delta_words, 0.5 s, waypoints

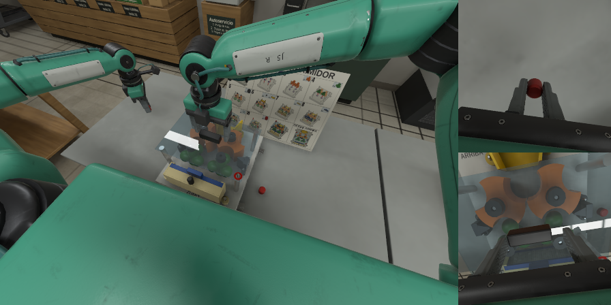R -51 371 310, 0 100 0, 93 0 -38, 85. L -354 476 538, 0 100 1, 32 1 -95, 23. Base. Camera 1388, 0 84 54, 100 0 0

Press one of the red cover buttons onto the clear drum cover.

R right 107 up 13 near 70 tipaway 0 close 33 L right 109 up 68 near 48 cw 4 close 23 B500500500
